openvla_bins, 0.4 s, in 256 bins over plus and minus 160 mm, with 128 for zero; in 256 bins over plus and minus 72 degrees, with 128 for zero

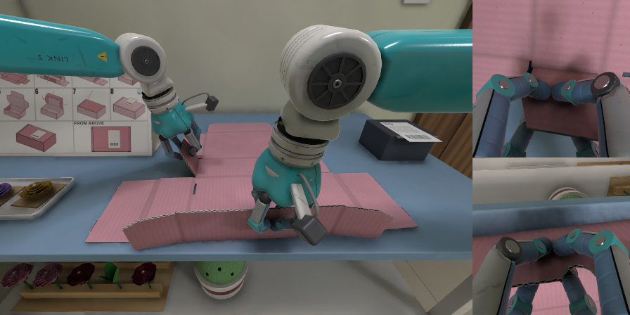R 52 95 301, -11 80 59, -69 -49 54, 0, tips 0 -8 122, 12 0 117, 0 5 122, -6 0 122. L -110 -12 466, 21 69 69, 77 31 -55, 5, tips 0 10 116, 10 0 117, 0 -9 116, -9 0 116. Base. Head 0 32. Camera 287, 0 -85 -53

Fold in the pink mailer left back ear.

128 128 128 128 128 128 0 128 128 128 128 128 128 127 128 128 128 128 128 132 127 128 127 115 145 0 128 126 127 124 128 124 128 132 125 132 128 125 128 128 128 128 128
